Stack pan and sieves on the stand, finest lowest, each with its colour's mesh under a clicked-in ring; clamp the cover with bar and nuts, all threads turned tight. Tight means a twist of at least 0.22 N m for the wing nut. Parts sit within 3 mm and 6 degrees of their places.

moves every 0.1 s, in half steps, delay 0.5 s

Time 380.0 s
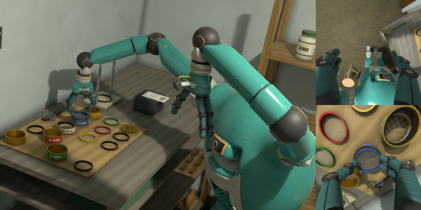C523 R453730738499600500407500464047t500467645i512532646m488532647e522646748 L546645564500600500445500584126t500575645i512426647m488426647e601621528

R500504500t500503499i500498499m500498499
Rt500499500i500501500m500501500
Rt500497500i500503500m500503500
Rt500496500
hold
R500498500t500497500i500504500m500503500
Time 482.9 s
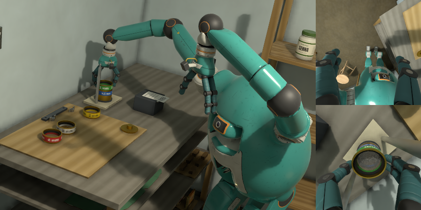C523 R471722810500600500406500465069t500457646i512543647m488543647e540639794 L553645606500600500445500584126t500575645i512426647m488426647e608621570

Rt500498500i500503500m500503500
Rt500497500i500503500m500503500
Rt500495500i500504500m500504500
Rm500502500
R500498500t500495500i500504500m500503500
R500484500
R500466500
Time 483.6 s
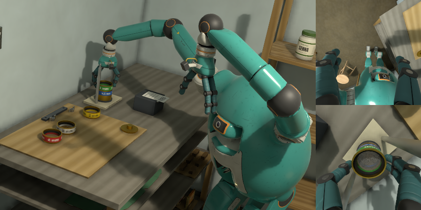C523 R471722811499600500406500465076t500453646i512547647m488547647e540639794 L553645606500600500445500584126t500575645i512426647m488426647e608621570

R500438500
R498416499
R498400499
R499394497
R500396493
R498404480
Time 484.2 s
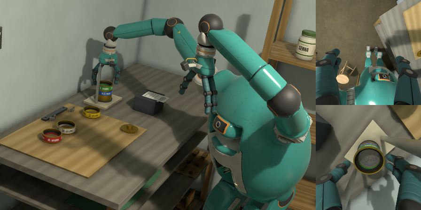C523 R471715811499600500406500465085t500448646i512551647m488550647e542637794 L553645606500600500445500584126t500575645i512426647m488426647e608621570

R490438446
R483476412e494502499
R482498395
R481504392
R482518395
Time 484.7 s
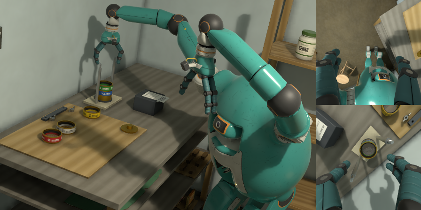C523 R471687809499600500406499465086t500448646i512551647m488550647e544633793 L553645606500600500445500584126t500575645i512426647m488426647e608621570

R482532402
R486558420497500501500
R489580438
R491594451
R492600461
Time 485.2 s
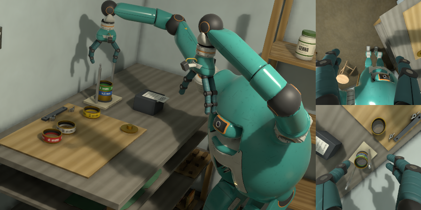C523 R467685782500600501406500465086t500448646i512551647m488550647e540635792 L553645606500600500445500584126t500575645i512426647m488426647e608621570

R496600467
R495594472499498502500
R498578480
R499564490
R500546493
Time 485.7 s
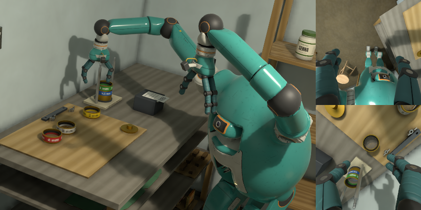C523 R464707766500600500406500465086t500448646i512551647m488550647e534639790 L553645606500600500445500584126t500575645i512426647m488426647e608621570

R501528498
R500512500
R500504500
hold
hold
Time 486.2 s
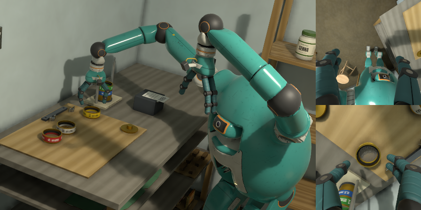C523 R463727761499600499406499465086t500448646i512551647m488550647e529644788 L553645606500600500445500584126t500575645i512426647m488426647e608621570

R502508501
R503518502
R503530502
R502534501
R500526500
R500516500
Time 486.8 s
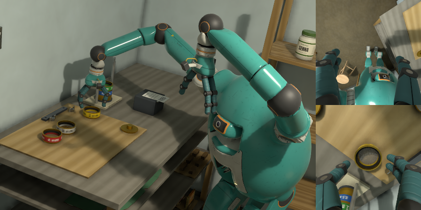C523 R463728761499600499406499465086t500448646i512551647m488550647e529645788 L553645606500600500445500584126t500575645i512426647m488426647e608621570

R500508500
hold
hold
Rt500507500i500498500m500497500
Rt500513500i500490500m500489500
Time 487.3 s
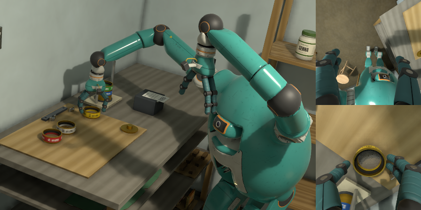C523 R464735761499600499406499465086t500448646i512551647m488550647e527647788 L553645606500600500445500584126t500575645i512426647m488426647e608621570

hold
Ri500490500m500491500
Rt500499500i500500499m500498500
Rt500506499i500496499m500494499
Rt500513498i500493499m500490499
hold
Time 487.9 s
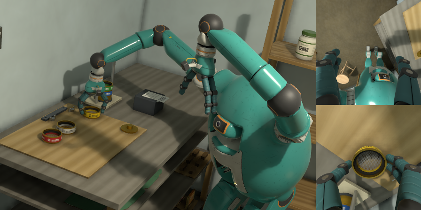C523 R464736761499600499406499465072t500456646i512545647m488545647e527647788 L553645606500600500445500584126t500575645i512426647m488426647e608621570

Rt500517498i500488499m500485498
Ri500487499
hold
R500496500
R500484500
R500466500
R501438503
R500414504
R502400513
R503400523
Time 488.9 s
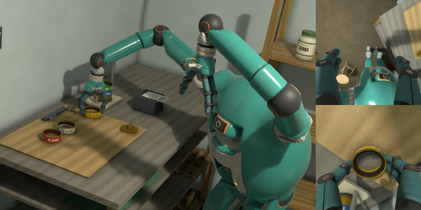C523 R464735761499600499406499465069t500457645i512543647m488543647e527647788 L553645606500600500445500584126t500575645i512426647m488426647e608621570

R504398533
R507400536501502498500e523486508
R507402541
R506406545
R509416561
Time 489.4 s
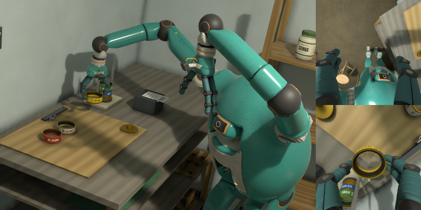C523 R464712764499600499407499464069t500457645i512543647m488543647e533639790 L553645606500600500445500584126t500575645i512426647m488426647e608621570

R512432576
R515460591
R516484601
R518498605
R517506602501500498500
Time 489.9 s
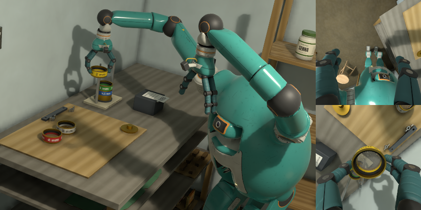C523 R466687776499600500406499465069t500457645i512543647m488543647e539635791 L553645606500600500445500584126t500575645i512426647m488426647e608621570

R513532581
R509564561
R505584531
R501590510
R500578500
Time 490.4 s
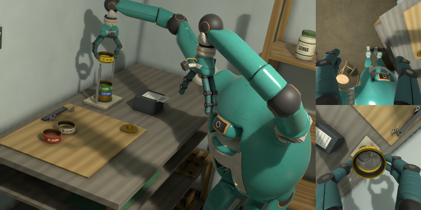C523 R470682803499600499406499465069t500457645i512543647m488543647e544633793 L553645606500600500445500584126t500575645i512426647m488426647e608621570

R500562500
R500544500
R500528500
R501512498
hold
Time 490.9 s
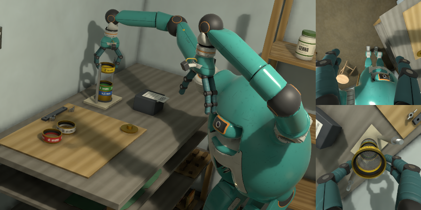C523 R471703811500600500406500465069t500457645i512543647m488543647e543636794 L553645606500600500445500584126t500575645i512426647m488426647e608621570

hold
hold
R500506500
R500514500
R500518500
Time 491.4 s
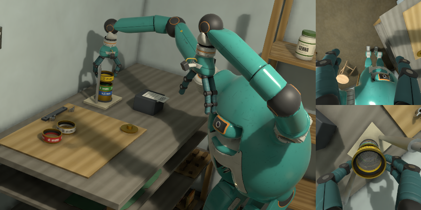C523 R471710811500600500406500465069t500457645i512543647m488543647e542637794 L553645606500600500445500584126t500575645i512426647m488426647e608621570

R500516500
R500510500
R500508500
R501508498
R502508497
hold
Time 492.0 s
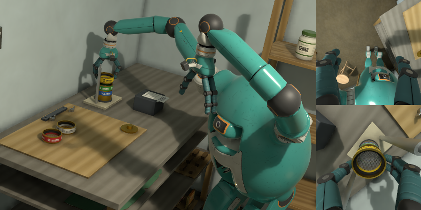C523 R471713811500600500406500465069t500457645i512543647m488543647e542637794 L553645606500600500445500584126t500575645i512426647m488426647e608621570

hold
hold
R500502500t500509500i500494500m500493500
R500504500t500501500i500500501m500500501
Rt500499500i500502500m500502500
